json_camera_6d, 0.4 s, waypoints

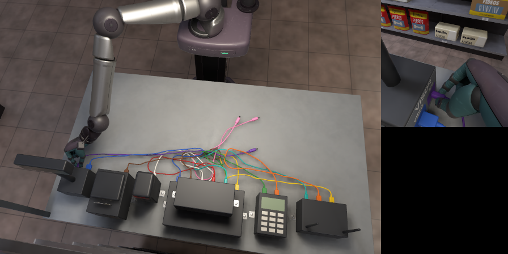R -458 150 1182, -3 83 56, -99 -11 11, 0, tips 15 36 125, 16 56 126, 7 45 63, -10 43 55, -22 42 51. Base. Camera 1950, -7 -40 -91
{"arm": {"position": [-0.458, 0.150, 1.182], "rotation": [-0.151, 0.546, -0.824, -0.988, -0.106, 0.110], "gripper": 0.000, "thumb": [0.015, 0.036, 0.125], "index": [0.016, 0.056, 0.126], "middle": [0.007, 0.045, 0.063], "ring": [-0.010, 0.043, 0.055], "little": [-0.022, 0.042, 0.051]}, "base": [0.000, 0.000, 0.000]}

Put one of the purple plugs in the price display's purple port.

{"arm": {"position": [-0.456, 0.152, 1.181], "rotation": [-0.145, 0.541, -0.828, -0.989, -0.094, 0.111], "gripper": 0.000, "thumb": [0.023, 0.072, 0.107], "index": [0.024, 0.020, 0.106], "middle": [0.006, 0.045, 0.063], "ring": [-0.010, 0.044, 0.055], "little": [-0.022, 0.042, 0.051]}, "base": [0.000, 0.000, 0.000]}
